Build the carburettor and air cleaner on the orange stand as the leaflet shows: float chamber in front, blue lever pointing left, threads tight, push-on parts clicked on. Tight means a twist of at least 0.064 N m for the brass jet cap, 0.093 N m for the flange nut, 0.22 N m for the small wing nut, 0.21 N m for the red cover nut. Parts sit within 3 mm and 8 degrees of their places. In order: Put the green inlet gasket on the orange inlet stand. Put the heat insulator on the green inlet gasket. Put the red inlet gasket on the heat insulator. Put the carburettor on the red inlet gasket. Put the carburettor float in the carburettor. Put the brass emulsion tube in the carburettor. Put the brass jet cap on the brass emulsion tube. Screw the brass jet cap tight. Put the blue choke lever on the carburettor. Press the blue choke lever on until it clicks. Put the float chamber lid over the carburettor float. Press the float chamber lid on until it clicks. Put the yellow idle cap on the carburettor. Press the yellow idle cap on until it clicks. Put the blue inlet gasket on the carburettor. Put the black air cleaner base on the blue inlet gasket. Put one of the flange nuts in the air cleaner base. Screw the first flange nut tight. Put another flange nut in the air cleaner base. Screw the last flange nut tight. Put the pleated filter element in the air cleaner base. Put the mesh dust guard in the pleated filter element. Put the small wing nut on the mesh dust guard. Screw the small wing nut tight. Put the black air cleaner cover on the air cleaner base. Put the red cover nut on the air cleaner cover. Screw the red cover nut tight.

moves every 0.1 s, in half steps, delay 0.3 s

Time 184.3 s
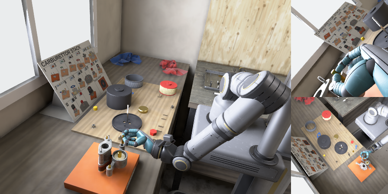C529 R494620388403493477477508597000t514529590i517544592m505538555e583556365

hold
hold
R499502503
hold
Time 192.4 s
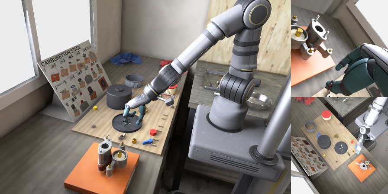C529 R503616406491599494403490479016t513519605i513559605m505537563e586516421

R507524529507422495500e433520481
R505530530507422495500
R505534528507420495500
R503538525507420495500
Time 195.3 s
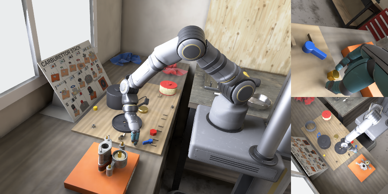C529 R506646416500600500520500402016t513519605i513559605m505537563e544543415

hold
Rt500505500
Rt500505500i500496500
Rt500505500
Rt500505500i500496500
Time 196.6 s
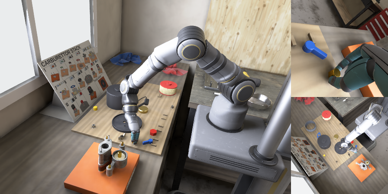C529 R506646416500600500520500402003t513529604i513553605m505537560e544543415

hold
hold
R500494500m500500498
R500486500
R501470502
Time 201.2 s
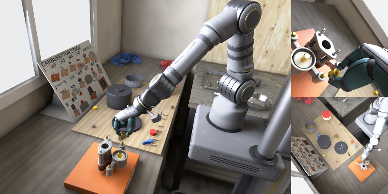C529 R496617389500600500400500508004t513529604i513553605m505538553e577519414

R499500503498502501500
hold
hold
hold
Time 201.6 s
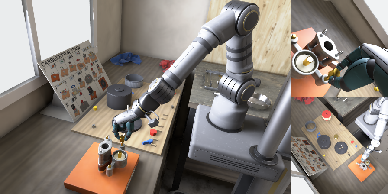C529 R495619387500600501401500513004t513529604i513553605m505538553e575520412

hold
R501500504
R502502506t500508498
R502506506502502499500
R501510504
R501512504
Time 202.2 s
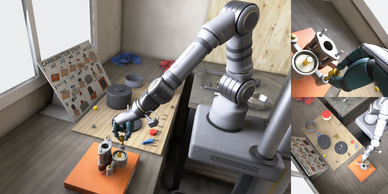C529 R495619387500600500401500514004t513529604i513553605m505538553e575520412

R501514502
R501514502
R501514502
R501514502
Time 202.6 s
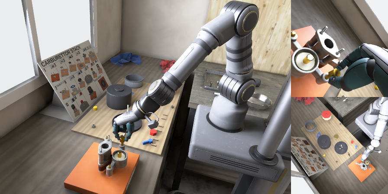C529 R496621388500600501401500514004t513529604i513553605m505538553e574520412

R499514503
hold
hold
hold
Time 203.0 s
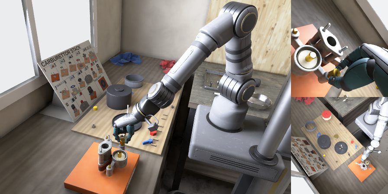C529 R496623388500600501401500514004t513529604i513553605m505538553e573521411

R501500502
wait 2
R501500502499522498500
R501500502497544499500
R501500502500564500500
R503500501500572500500
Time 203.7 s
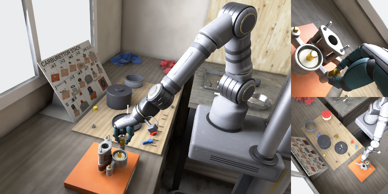C529 R496624388500600501401500514004t513529604i513553605m505538553e572521410

R503500501500574500500
R503500501500574500500
R503500501500574500500
R503500501500574500500
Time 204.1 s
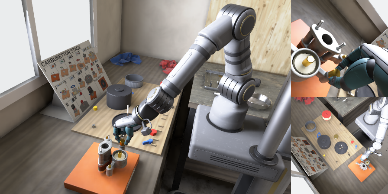C529 R496624388500600500408500540004t512529604i513553605m505538553e571523407

R503500501500574500500
R503500501500574500500
R503500501500574500500
R502500499500574500500
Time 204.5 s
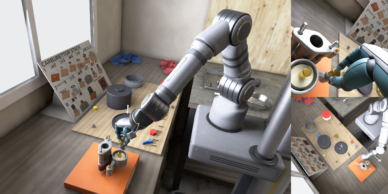C529 R496624388500600500431500573004t512529604i513553605m505538553e567526403

R502500499500574500500
R502500499500574500500
R502500499499574498500
R501500502499574498500
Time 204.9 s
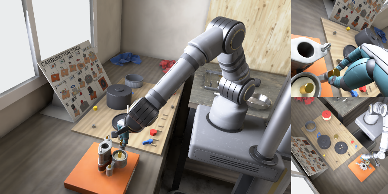C529 R496624387500600500465500594004t513529605i513553605m505538553e562531399

R501502502499574498500
R501500502500574500500
R501500502500576500500
R501500502500572500500
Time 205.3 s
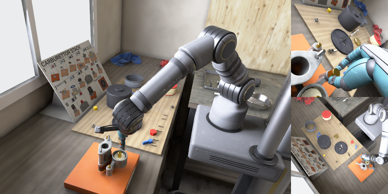C529 R496624387500600500504500600004t513529605i513553605m505538553e556537396

R501500502500552500500
R501500502500530500500
hold
hold
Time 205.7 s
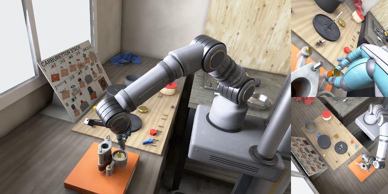C529 R496624387500600500543500590004t513528605i513552605m505538553e551544395

hold
hold
Rt500505499i500496499
Rt501500500i500499500
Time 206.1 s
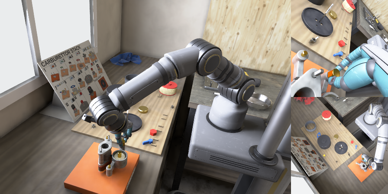C529 R496624387500600500555500584004t513528605i513552605m505538553e549546395

Rt500499500i500501500
Rt500498500i500502500
Rt500498500i500503500
Rt500498500i500503500
Rt500497500m500500501
Rt500496499m500499504
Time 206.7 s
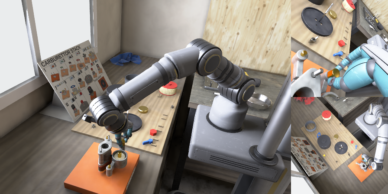C529 R496624387500600500555500584008t513526605i513554605m505538553e549546395

Rm500500505
Rt500498500m500500505
Rm500500502
Rm500500502
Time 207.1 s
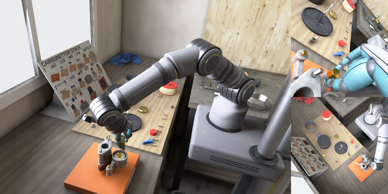C529 R496624387500600500555500584011t513523605i513556605m505537554e549546395

R501500502m500500502
hold
Rm500500502
Rm500500502
hold
R498498501505488496500
R494496500516466492500m500500501
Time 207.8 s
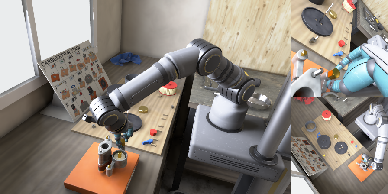C529 R496624387500600500554500584013t513521605i513557605m505537560e549546395

R494496500520438490500
R496498500517414493500
R498498501510398498500
R501498502504390500500
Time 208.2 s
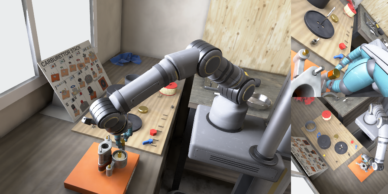C529 R496624387502600504547496588013t513521605i513557605m505537562e549547394

R503498501500388500500
R503498501500386500500
R503498501500386500500
R503498501500386500500
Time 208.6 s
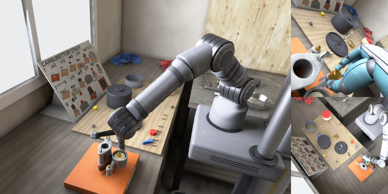C529 R495624387500599511496489599013t513521605i513557605m505537562e555541392

R503498501500388500500
R503500503500388500500
R503500503500392500500
R503500503499398498500
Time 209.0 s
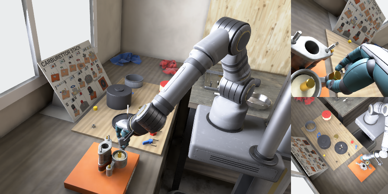C529 R495624387494599509440489579013t513521605i513557605m505537562e565530396

R503500503499410498500
R503500503499426498500
R503500501499448498500
R503500501499470498500
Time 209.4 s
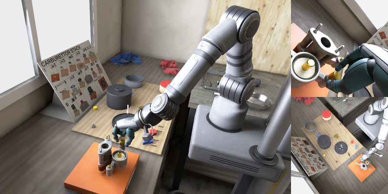C529 R495623387490599504406489534013t513521605i513557605m505537562e572523404

Rt500506500i500497501
hold
Rt500506500i500496500
Rt500506500i501493500
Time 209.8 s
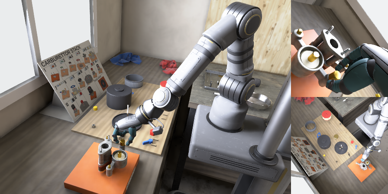C529 R495624387490599501401490506013t513521605i513557605m505537562e575521408

Rt500500499
Rt500503499i500498499
Rt500508498i500495498m500500499
Rt501512497i501492497m500500497
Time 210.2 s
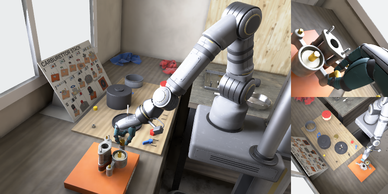C529 R496624387490600501401490505006t513527605i513552606m505537562e575521408

Rt501510497
Rt501510497i501491497m500500497
Rm500500497
hold
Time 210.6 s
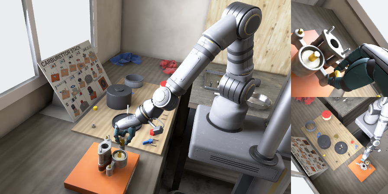C529 R495624387490600501401490505004t512528605i513552606m506537560e575521408

hold
R499500503500508500500m500500497
R499500503500522500500
R498500501500538500500
R498498501500554500500m500500498
R498498501500564500500
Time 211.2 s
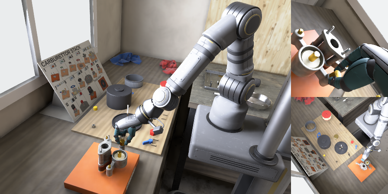C529 R495624387490600501401490506004t512528605i513552605m506537556e575521408

R501500502500570500500
R501500502500574500500
R501500502500576500500
R501500502500576500500
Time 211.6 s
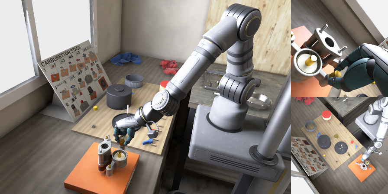C529 R495624387490599503405490529004t512527605i513551605m506537554e573522405

R500500500500576500500
R500500500500576500500
R500498500500576500500
R501498502500576500500
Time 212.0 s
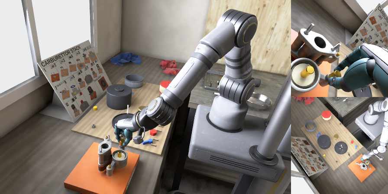C529 R495624387492599507424490564004t512528605i513551605m506537553e569526400

R501500502500576500500
R501500502500576500500
R501500502500576500500
R501500502499574498500
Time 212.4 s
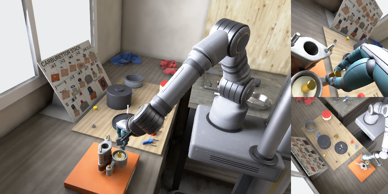C529 R495624387495599509451490587004t512528605i513552605m506537553e564532395

R501500502499574498500
R499498503500576500500
R501498502500576500500
R501500502500574500500
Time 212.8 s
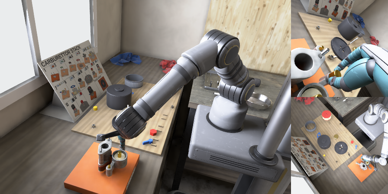C529 R495624387499599510495490599004t513528605i513552605m506537553e557539392

R501500502500570500500
R501500502500562500500
R500498500500550500500
R500498500499536498500
